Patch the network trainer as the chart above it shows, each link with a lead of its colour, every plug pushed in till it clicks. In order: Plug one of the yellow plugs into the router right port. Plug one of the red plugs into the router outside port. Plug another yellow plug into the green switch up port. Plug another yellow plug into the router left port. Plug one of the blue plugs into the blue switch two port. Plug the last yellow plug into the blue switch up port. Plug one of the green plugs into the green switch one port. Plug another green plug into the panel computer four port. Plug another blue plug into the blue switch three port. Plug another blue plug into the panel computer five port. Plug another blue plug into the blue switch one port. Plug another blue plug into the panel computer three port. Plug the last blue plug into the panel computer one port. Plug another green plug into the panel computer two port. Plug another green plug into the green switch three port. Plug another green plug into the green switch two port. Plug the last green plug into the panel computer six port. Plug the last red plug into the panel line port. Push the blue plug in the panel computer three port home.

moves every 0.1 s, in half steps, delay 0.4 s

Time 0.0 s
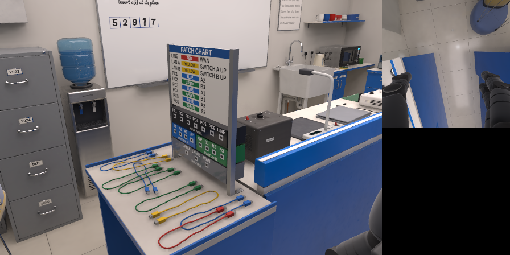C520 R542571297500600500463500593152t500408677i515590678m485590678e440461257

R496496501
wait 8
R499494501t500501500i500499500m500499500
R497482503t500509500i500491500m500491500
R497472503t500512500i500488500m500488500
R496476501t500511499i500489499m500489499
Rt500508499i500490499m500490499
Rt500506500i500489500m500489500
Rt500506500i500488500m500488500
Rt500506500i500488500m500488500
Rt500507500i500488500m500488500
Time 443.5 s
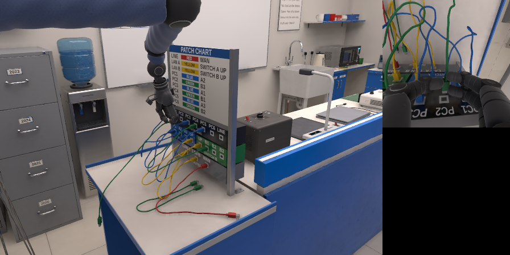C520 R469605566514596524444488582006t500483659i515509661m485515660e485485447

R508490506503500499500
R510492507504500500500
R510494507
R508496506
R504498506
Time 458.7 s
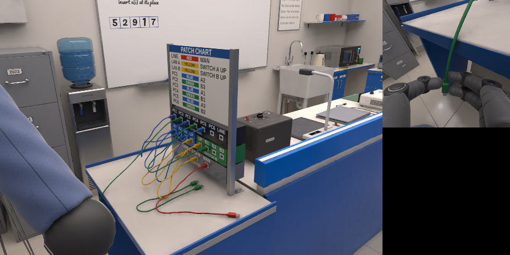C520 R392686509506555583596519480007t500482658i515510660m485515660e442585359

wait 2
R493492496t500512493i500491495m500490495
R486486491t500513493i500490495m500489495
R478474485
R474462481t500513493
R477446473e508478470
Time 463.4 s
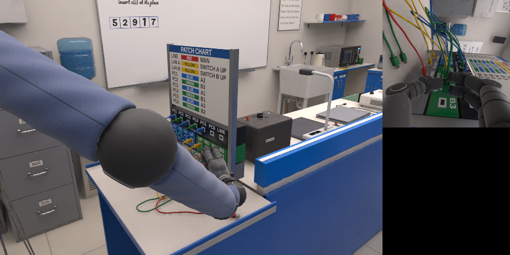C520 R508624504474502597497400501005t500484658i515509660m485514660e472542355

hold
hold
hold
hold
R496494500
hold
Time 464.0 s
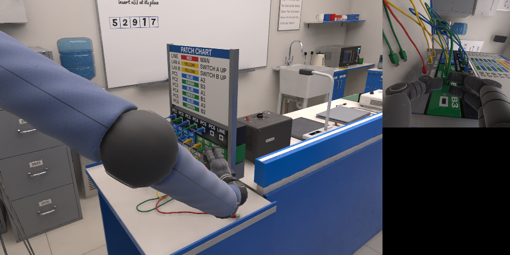C520 R509624505475502597497400502005t500484658i515509660m485514660e472543356

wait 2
R501498498501498498500
R506498496
R510498494501496498500
R510496494502496496500
R510496498
R506496501
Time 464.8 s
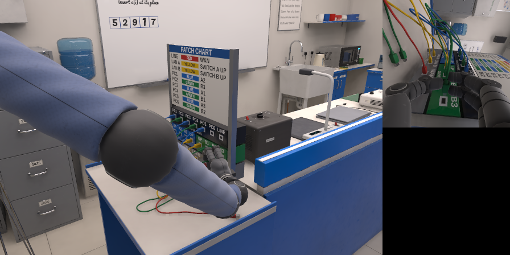C520 R510624505474502597497400501005t500484658i515509660m485514660e472543356

R504496506
R503496508
R502496510
R503496508
R505496504
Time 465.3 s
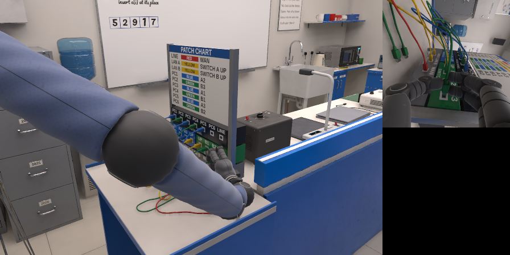C520 R513625504473502596495400500005t500484658i515509660m485514660e472543358

R504496502
hold
hold
hold
R497496501500504500500
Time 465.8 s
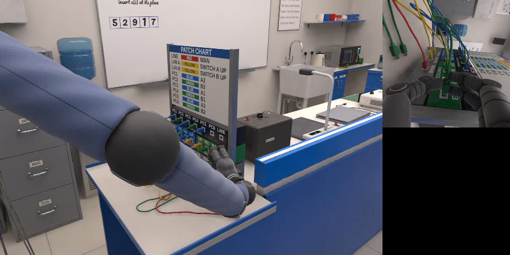C520 R514624506473502596495400500005t500484658i515509660m485514660e473544360

R496496503500508500500e498502499
R500496504
R505496507
R507498508
R507498508
R509496509t500514492m500487494
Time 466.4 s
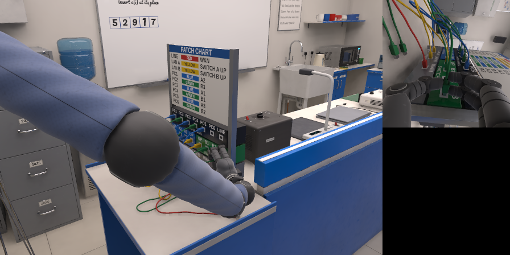C520 R514624506475502597495400501005t500484658i515509660m485514660e472544359

R513494511t500516491i500487493m500486493
R518494513t500518489i500486492m500484492
R522494515i500485491m500484491
hold
Rt500518489
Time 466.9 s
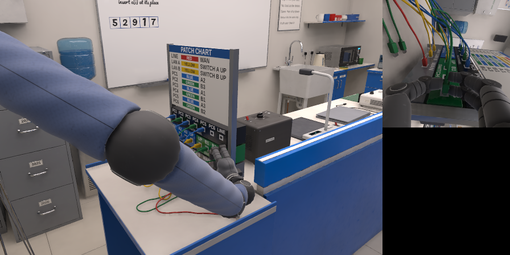C520 R516625507476502597495400501005t500484658i515509660m485514660e473545361

hold
hold
R524494514
R526494515
hold
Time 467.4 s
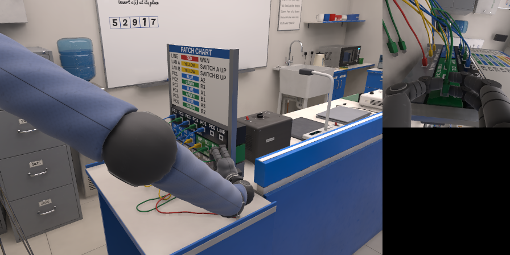C520 R516625508477502597496400501005t500484658i515509659m485514659e473545361

R528492516
hold
hold
R521492512
R515492510
R508492506
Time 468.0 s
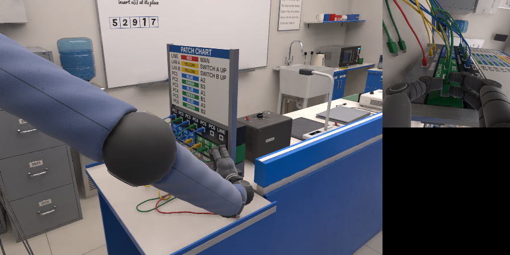C520 R516625508477502597496400501005t500485657i515509659m485514659e473546362

R503492504
R496492503
R491492500
hold
Rt500517490i500486492m500485492
R494494499t500514492i500489494m500487494
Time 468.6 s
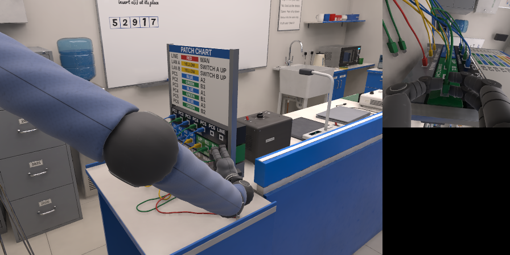C520 R516625508477502597495400501005t500484658i515509659m485514659e473545360

Rt500513493i500490495m500488495
hold
hold
Rt500511494i500491495m500490495
Rt500504497i500500498m500497498
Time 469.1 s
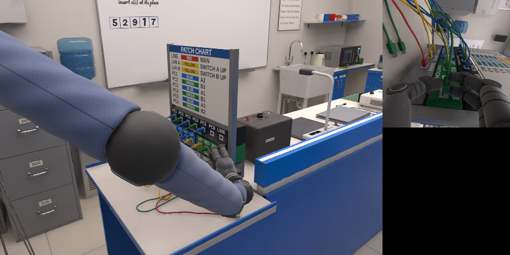C520 R515624508476502597495400501005t500484658i515509659m485514660e473544360

Rt500495501i500509500m500505500
Rt500492501i500512500m500508500
Rt500491501i500512500m500508500
Rt500495500i500506500m500505500
Rt500499500m500502500
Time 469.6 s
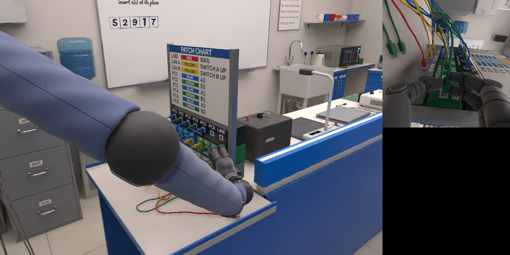C520 R515624507476502597495400500007t500484658i515511660m485515660e473544360

hold
hold
hold
R498496499
R501496498503498504500
